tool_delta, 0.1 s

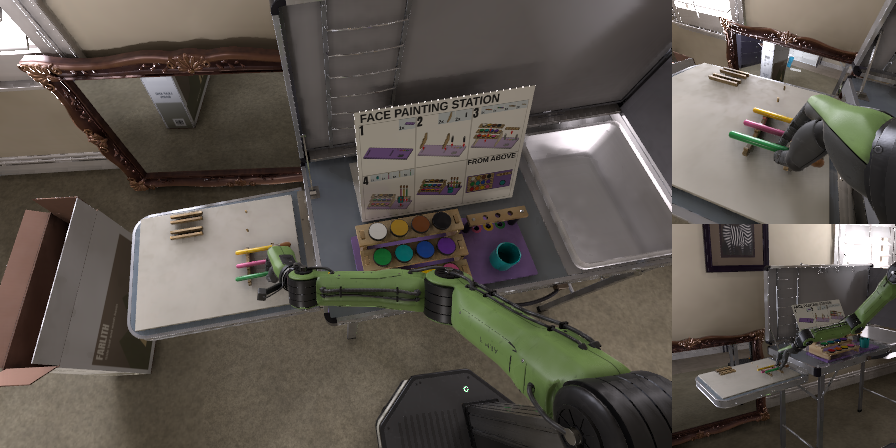R -195 910 273, -42 91 -7, -17 0 98, 0, tips 15 34 124, 16 55 125, 6 44 68, -10 40 61. Base. Camera 1691, -2 91 41, 100 2 0

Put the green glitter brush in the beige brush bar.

R508500482498501500501t502515495i503485494m500500497r500500498 B500500500
